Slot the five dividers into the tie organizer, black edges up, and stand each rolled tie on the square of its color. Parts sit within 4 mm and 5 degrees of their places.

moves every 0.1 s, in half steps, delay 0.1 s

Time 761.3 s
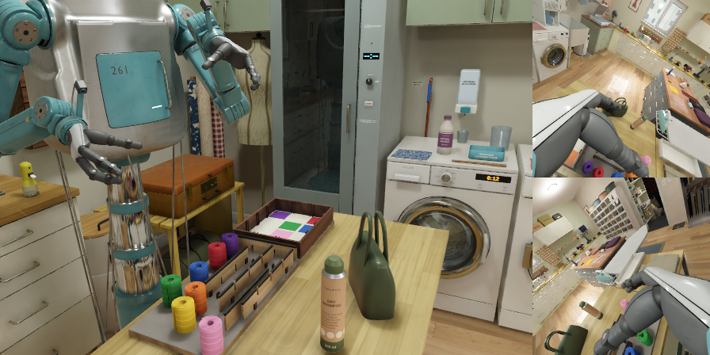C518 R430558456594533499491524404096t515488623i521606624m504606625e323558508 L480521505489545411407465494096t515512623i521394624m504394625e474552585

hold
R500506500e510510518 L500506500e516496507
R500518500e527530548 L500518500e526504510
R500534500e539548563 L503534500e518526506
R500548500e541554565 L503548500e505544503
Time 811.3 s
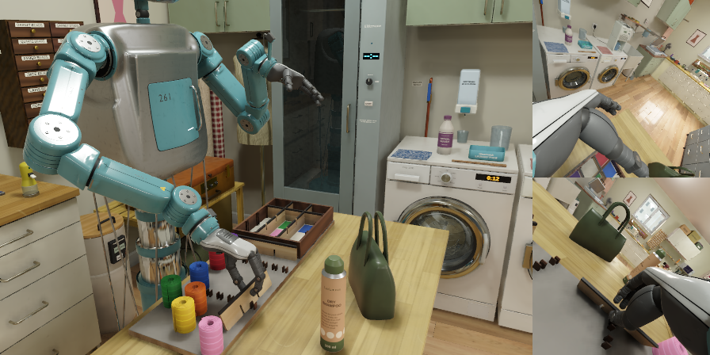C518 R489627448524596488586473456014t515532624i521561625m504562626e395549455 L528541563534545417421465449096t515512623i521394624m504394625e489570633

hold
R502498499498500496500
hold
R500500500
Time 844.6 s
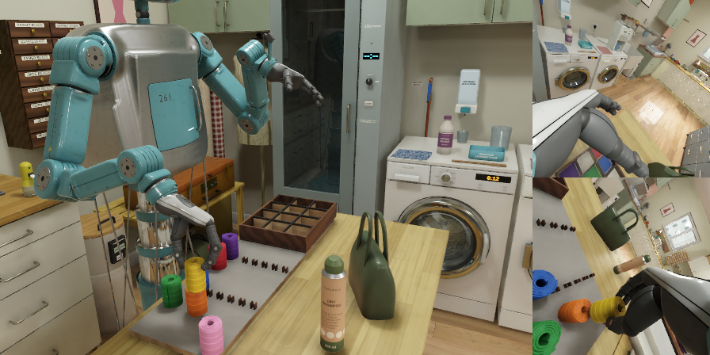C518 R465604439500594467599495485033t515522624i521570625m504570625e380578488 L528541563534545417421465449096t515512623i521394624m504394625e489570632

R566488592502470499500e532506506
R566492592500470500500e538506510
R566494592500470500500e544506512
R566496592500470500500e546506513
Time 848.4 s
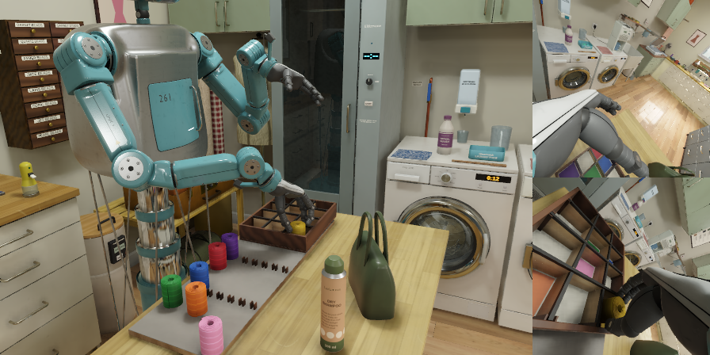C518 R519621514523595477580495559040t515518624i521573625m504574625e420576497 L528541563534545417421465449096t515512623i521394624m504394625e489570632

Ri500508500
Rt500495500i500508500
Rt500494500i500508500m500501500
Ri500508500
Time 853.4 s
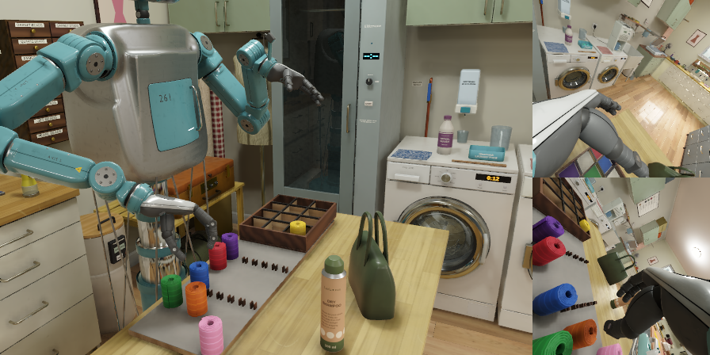C518 R461605449535588469593471521047t515516624i521578625m504578625e355541459 L528541563534545417421465449096t515512623i521394624m504394625e489570632

R462516499501498524500e497472490
R466514503502498521500e500476491
R471510505502496517500e500478491
R478508504502496513500e499484494
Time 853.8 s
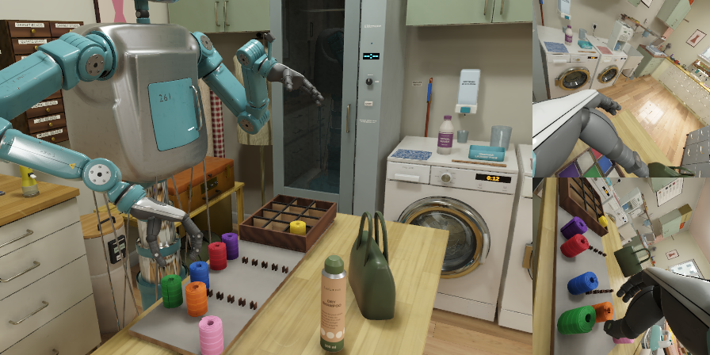C518 R451609449519593470597488522047t515516624i521578625m504578625e355535457 L528541563534544417421465449096t515512623i521394624m504394625e489570633

R486506503503498510500e500490496
R492502502e501494497
R496500502e500498500
hold
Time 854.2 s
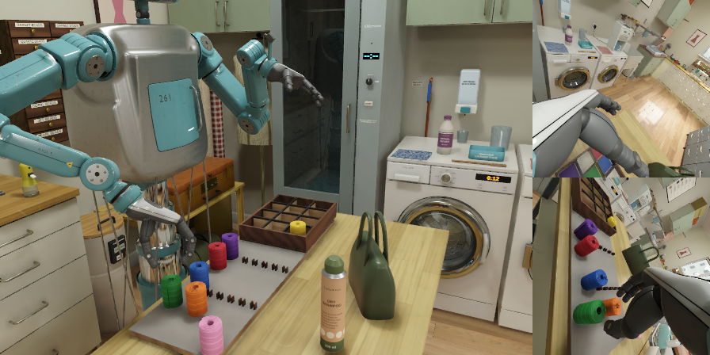C518 R448610449512595471597494524047t515516624i521578625m504578625e355532456 L528541563534545417421465449096t515512623i521394624m504394625e489570632

hold
hold
R502526499498498501500
R502552499
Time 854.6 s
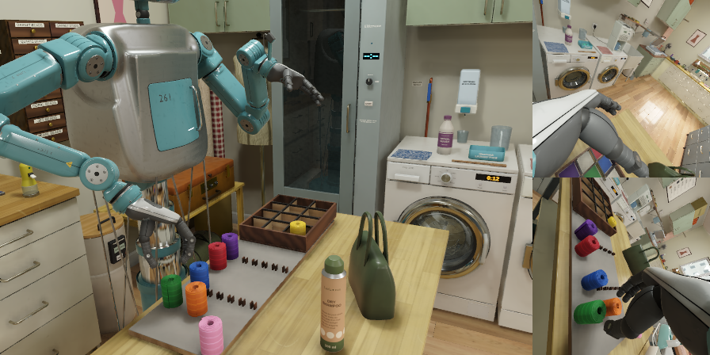C518 R447612450512595471597495524047t515516624i521578625m504578625e355534456 L528541563534545417421465449096t515512623i521394624m504394625e489570632

R503556501
R501544502
R498530501
R499516498
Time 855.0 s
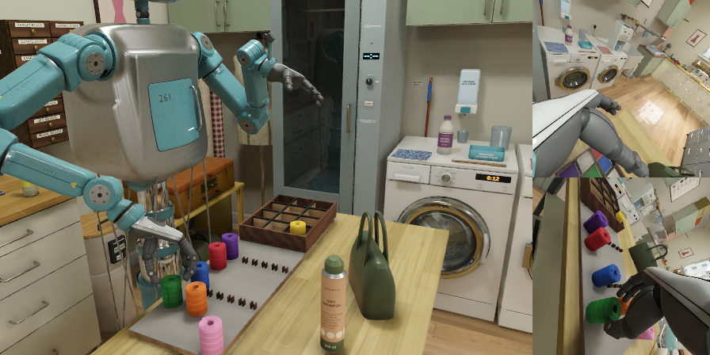C518 R448621450512595471597495525047t515516624i521578625m504578625e356541459 L528541563534545417421465449096t515512623i521394624m504394625e489570632

R500506500
R500502500
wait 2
Rt500504500i500495500m500495500
hold
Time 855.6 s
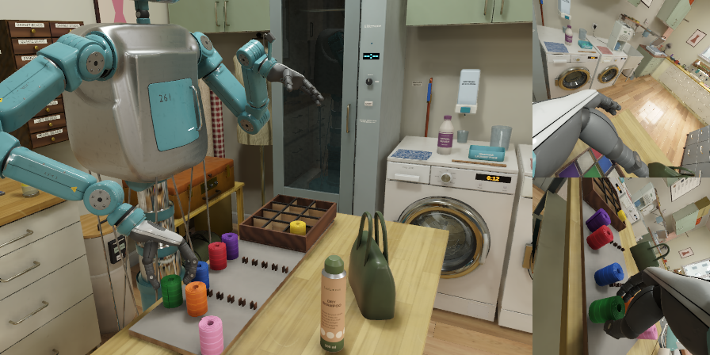C518 R448623450512595471597495525047t515516624i521578625m504578625e356543459 L528541563534545417421465449096t515512623i521394624m504394625e489570632

Rt500504500
Rt500499500i500501500m500495500
Ri500501500
Rt500500501i499500500m500501500
Rt500508500i500496500m500501500
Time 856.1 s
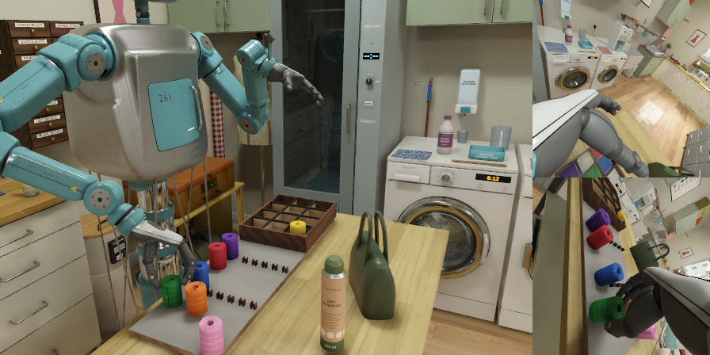C518 R448623450512595471597495525041t515517624i521575625m504571625e356543459 L528541563534545417421465449096t515512623i521394624m504394625e489570632

Rt501514498i500492499m500498499
Rt501517497i500490498m500495499
Rt501514497i500490498m500494498
R500494500t501515497i499488498m500492498
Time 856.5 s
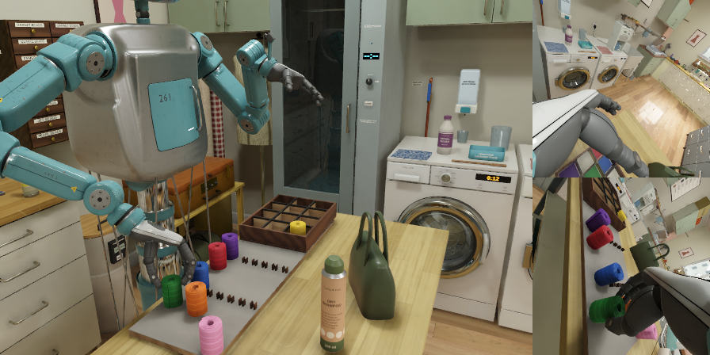C518 R448623450512595471597495525037t515521624i521573625m504573625e356543459 L528541563534545417421465449096t515512623i521394624m504394625e489570632

R500486500
R500468500m501494499
R500446500t501515497i500490498
R508434512
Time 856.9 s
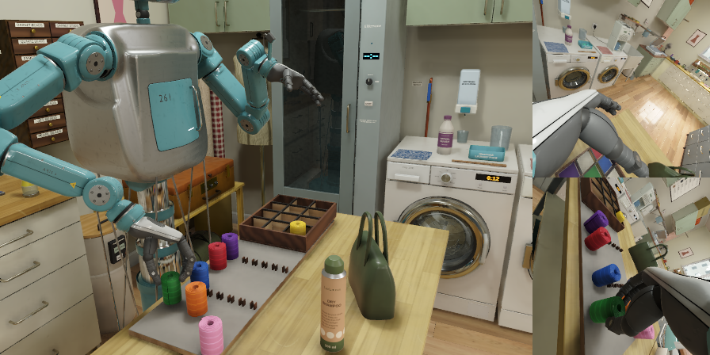C518 R448618450512595471597495525034t515521624i521571625m504570625e355537457 L528541563534545417421465449096t515512623i521394624m504394625e489570632

R526434534
R543446559501498502500
R555462575
R562478585500498500500
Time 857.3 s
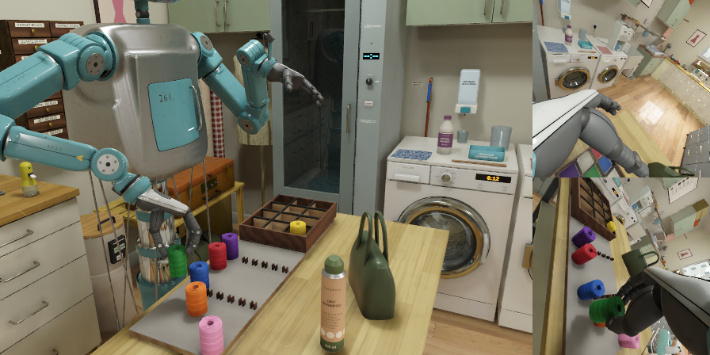C518 R452606456512595471597496525034t515522624i521571625m505570625e356537457 L528541563534545417421465449096t515512623i521394624m504394625e489570632

R565486591
R565488591502496499500
R565492591
R564494589499496498500
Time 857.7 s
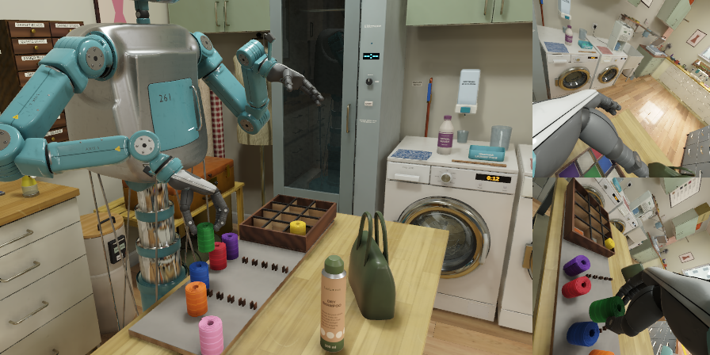C518 R468602477513595471596495527033t515522624i521570625m505570625e372561466 L528541563534545417421465449096t515512623i521394624m504394625e489570632

R564496589
R564496589500498500500
R565498591
R565500591500498500500
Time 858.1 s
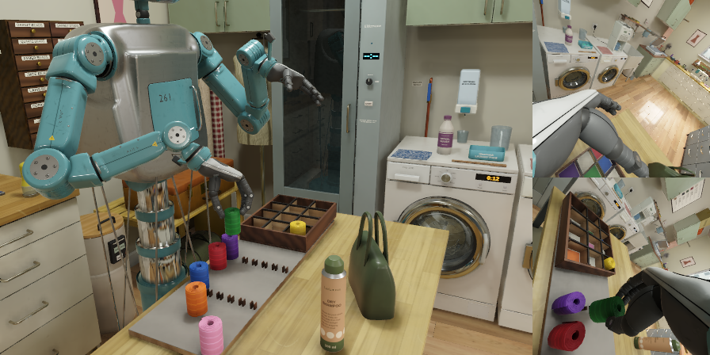C518 R480601494513595471596495528033t515522624i521570625m505570625e385571474 L528541563534545417421465449096t515512623i521394624m504394625e489570632

R564500589500496500500
R564500589
R564502589502498499500
R565504591502498499500
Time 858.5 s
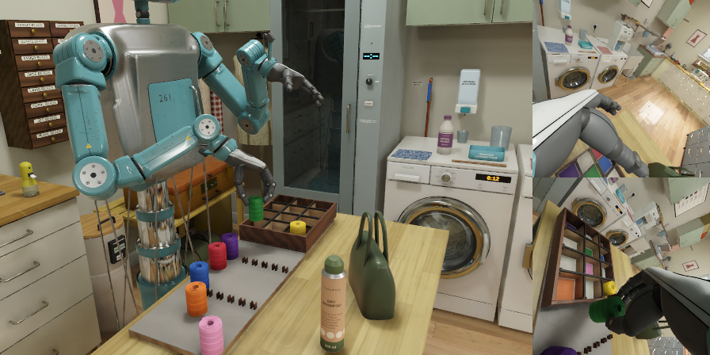C518 R494601513513595471595496530033t515522624i521570625m505570625e403577488 L528541563534545417421465449096t515512623i521394624m504394625e489570632

R564506589
R564508589499496498500
R561510588
R556510582e560482553
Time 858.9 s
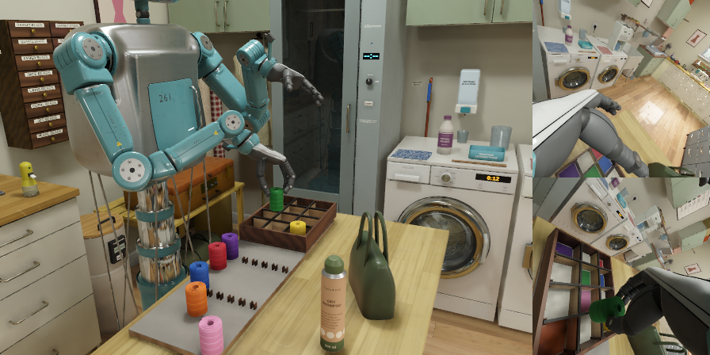C518 R508603532514595472595496531033t515522624i521570625m505570625e419578503 L528541563534545417421465449096t515512623i521394624m504394625e489570632

R550512569502498499500e559472529
R537512548t502515497e548472512
R522508531e531480505
R511506517e516490501
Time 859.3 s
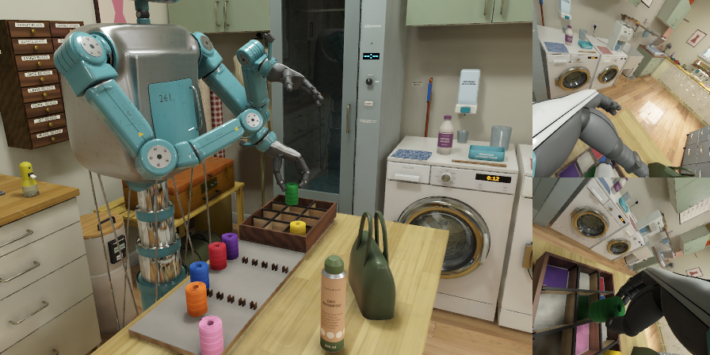C518 R518605547514595472594496533033t515522624i521571625m505570625e431573511 L528541563534545417421465449096t515512623i521394624m504394625e489570632

hold
hold
hold
R499516498e500498491
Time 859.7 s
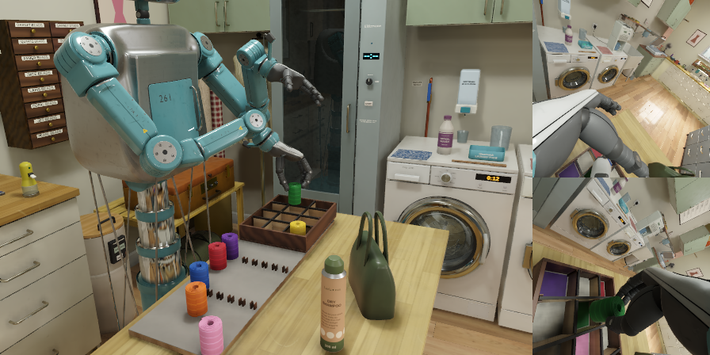C518 R520606549515595472594495533033t516522624i521571625m505570625e433571511 L528541563534545417421465449096t515512623i521394624m504394625e489570632

R496532497e503494483
R497548499e507490479
R499556498e510488479
R499552498e511490486
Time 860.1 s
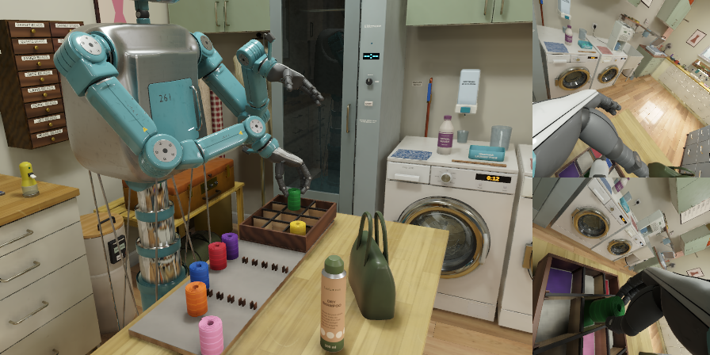C518 R519612549515595472594495533033t516522624i521571625m505570625e434570508 L528541563534545417421465449096t515512623i521394624m504394625e489570632

R500538500e504496496
R500524500e501500502
R500514500
R500508500
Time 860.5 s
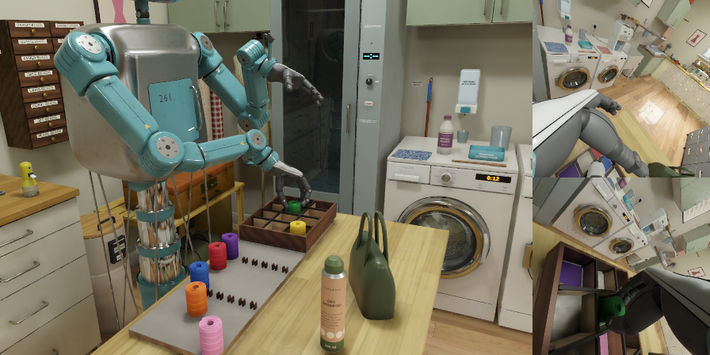C518 R519621549515595472594495533033t516522624i521571625m505570625e435569507 L528541563534545417421465449096t515512623i521394624m504394625e489570632

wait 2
Rt501507499i500495499m500498500
Rt500499500i500499500m500499500
Ri500501500m500501500
Rt500499500i500502500m500502500
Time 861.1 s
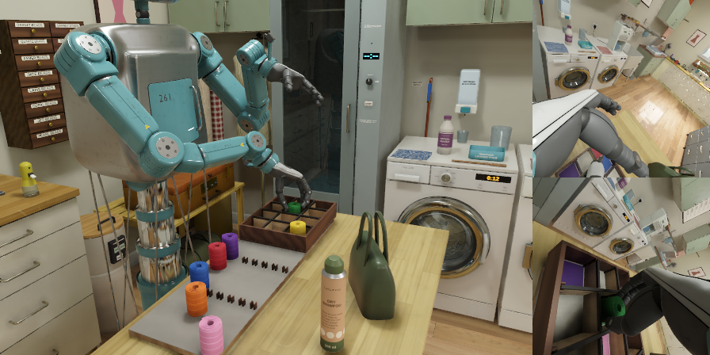C518 R519621549515595472594495533035t516521624i521571625m505570625e435569507 L528541563534545417421465449096t515512623i521394624m504394625e489570632

Rt500499500i500503500m500503500
Rt500498500i500503500m500503500
Rt500496500i500505500m500506500
Rt500496500
Rt500498500i500502500
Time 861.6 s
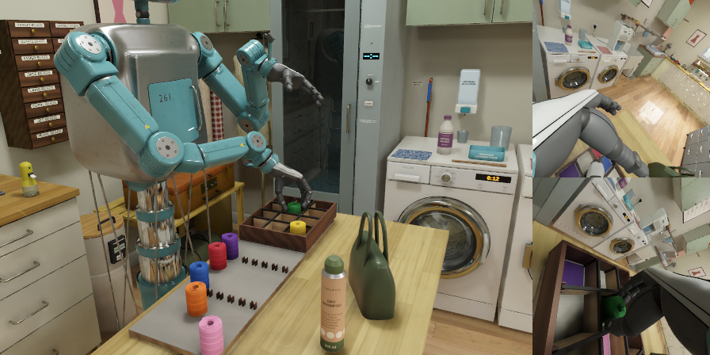C518 R519622549514595472594495533044t515517624i521576625m505575625e435569507 L528541563534545417421465449096t515512623i521394624m504394625e489570632

hold
R500494500
R500486500
R498470496
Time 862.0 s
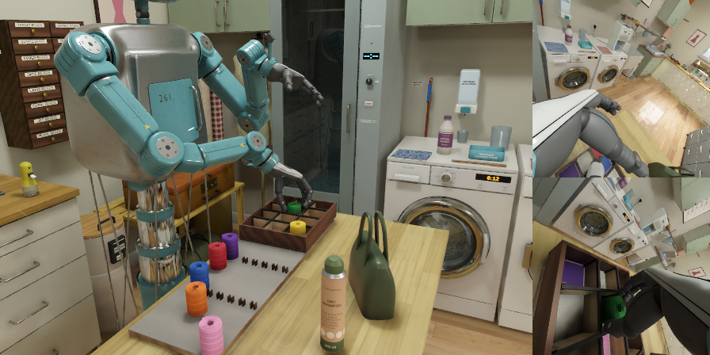C518 R519621549515595472594495533047t515516624i521577625m505578625e435569506 L528541563534545417421465449096t515512623i521394624m504394625e489570632

R490456489
R474454470498502501500
R455466444498504501500
R438478426500506500500
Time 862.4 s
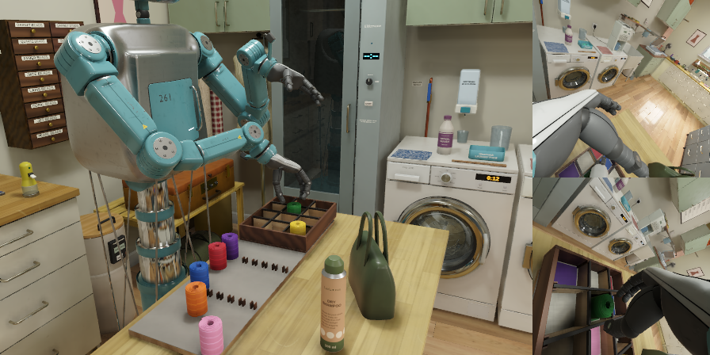C518 R517613546514595472595495532047t515516624i521577625m505578625e433569502 L528541563534544417421465449096t515512623i521394624m504394625e489570632

R432486418500508500500e439506423
R432492418500508500500e436500425
R432498418500508500500e431496429
R432502418498508501500
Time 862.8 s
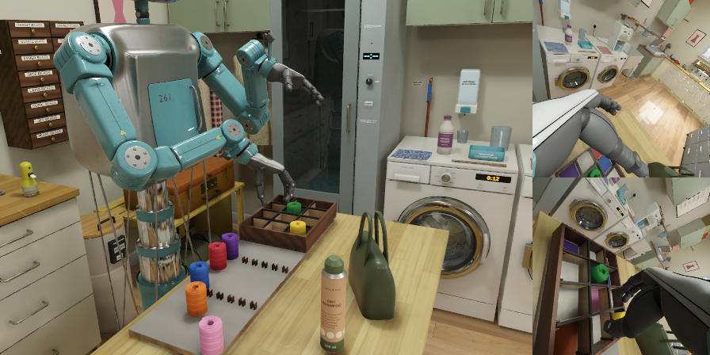C518 R503609529514595471596495528047t515516624i521577625m505578625e421570486 L528541563534545417421465449096t515512623i521394624m504394625e489570632

R432502418498508501500
R432504418500508500500
R430506418501506502500
R432508418499506503500
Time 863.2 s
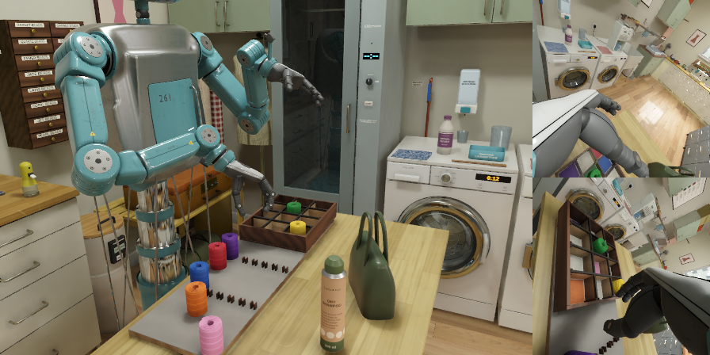C518 R487610510512595470597494522047t515516624i521577625m505578625e399566469 L528541563534544417421465449096t515512623i521394624m504394625e489570632

R433512419498508501500
R438514426500508500500e428456458
R449514438500506500500
R463512453
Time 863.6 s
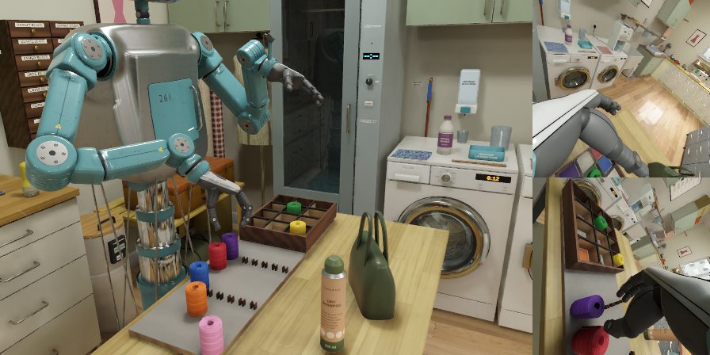C518 R474612495510595470598495517047t515516624i521577625m505578625e387559462 L528541563534544417421465449096t515512623i521394624m504394625e489570632

R477510471
R488506484
hold
hold
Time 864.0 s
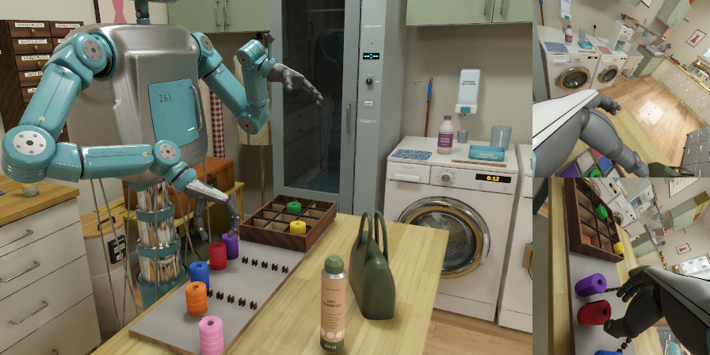C518 R468614488510595470599495516047t515516624i521577625m505578625e380554459 L528541563534545417421465449096t515512623i521394624m504394625e489570632

hold
R497518499
R497536499
R499538498
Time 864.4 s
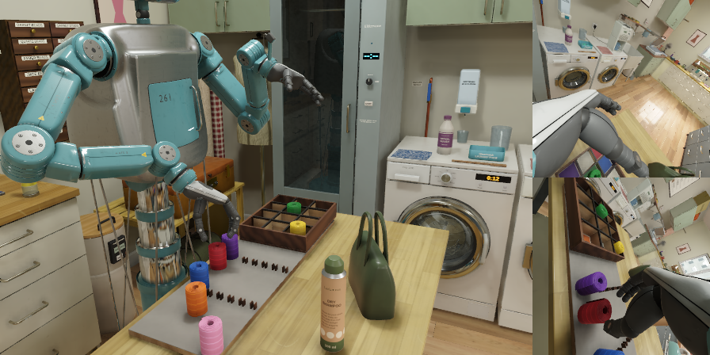C518 R468615487510595469599495516047t515516624i521577625m505578625e380555459 L528541563534545417421465449096t515512623i521394624m504394625e489570632

R500530500
R500520500
R500512500
hold
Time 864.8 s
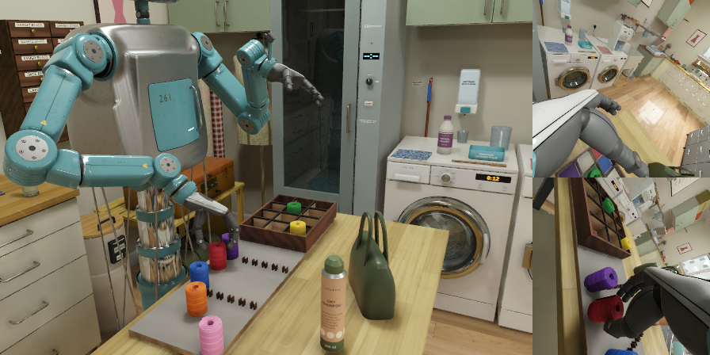C518 R468622487510595469599495516047t515516624i521577625m505578625e379557461 L528541563534545417421465449096t515512623i521394624m504394625e489570632

hold
hold
Rt500506500i500495500m500495500
hold
Ri500495500m500495500
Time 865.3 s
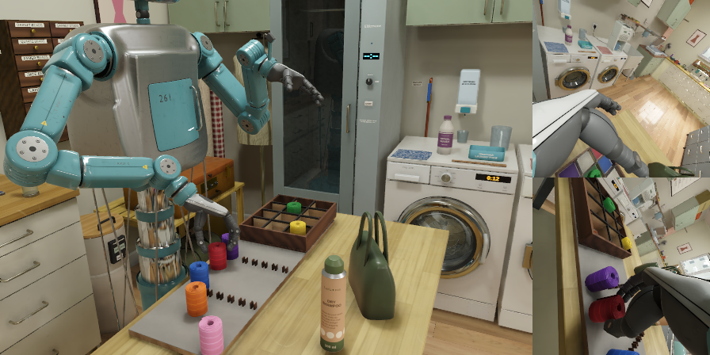C518 R468623487510595469599495516040t515519625i521574625m505574625e379558461 L528541563534545417421465449096t515512623i521394624m504394625e489570632

Rt500499500i500499500m500495500
Rt500499500m500495500
Rm500495500
Rt500505499i500497499m500500499
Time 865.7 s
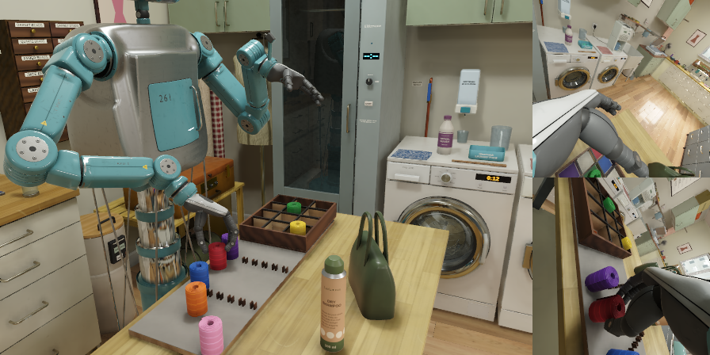C518 R468623487510595469599495516039t515517625i521574626m505570626e379558461 L528541563534545417421465449096t515512623i521394624m504394625e489570632

Rt500511498i500494499m500500499
Rt501514498i500492499m500499499
Rt501512498i499493499m500497499
R500494500m500496499
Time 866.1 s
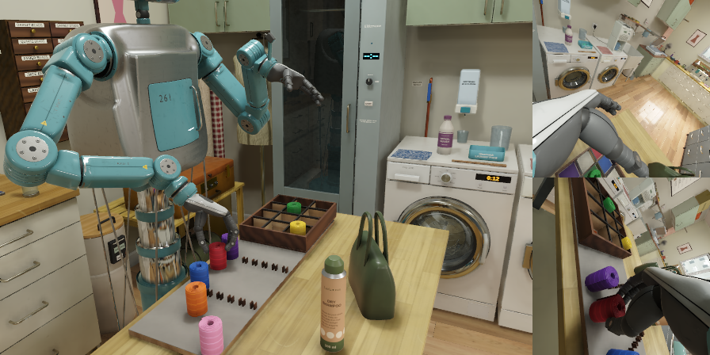C518 R468623487510595469599495516036t515521624i522573625m505571625e379558461 L528541563534545417421465449096t515512623i521394624m504394625e489570632

R500486500i499492498
R500468500
R500446500i500493499
R512432510500496500500
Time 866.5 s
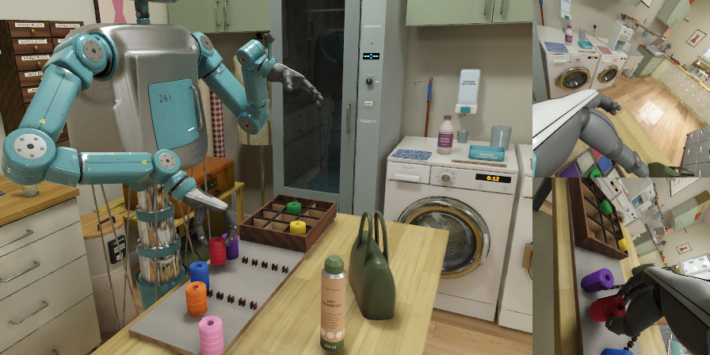C518 R468618487510595469599495516034t515521624i521572625m504570625e379556460 L528541563534545417421465449096t515512623i521394624m504394625e489570632

R530432530500490500500
R552444550500486500500e563510502
R569462566500484500500
R579476573500484500500
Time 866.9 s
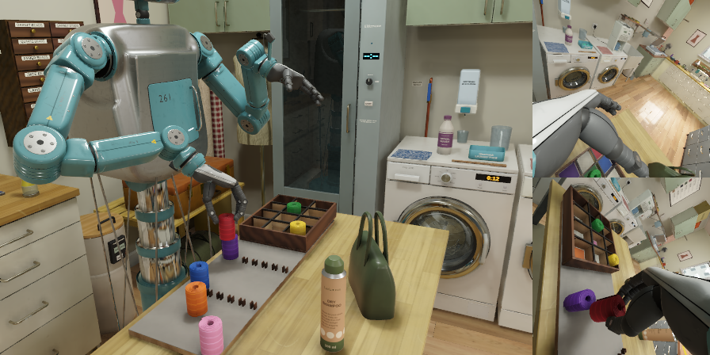C518 R478604497513595470597495525034t515522624i521572625m504570625e391557460 L528541563534545417421465449096t515512623i521394624m504394625e489570632

R580486576500484500500
R580490576500484500500
R580492576500482500500
R580496576500482500500t501511498i500492498
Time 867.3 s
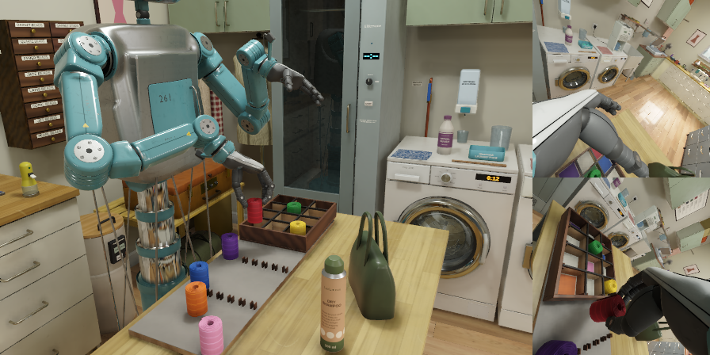C518 R493602511515595472594495535034t515522624i521572625m504570625e406562467 L528541563534545417421465449096t515512623i521394624m504394625e489570632

R578498577500484500500t501513498i500491498m500496499
R578498575502484499500t501514497i500490498e580494554
R578500575502482499500e577486556
R579502574501482497500t501515497i499489498m500495499e575486561
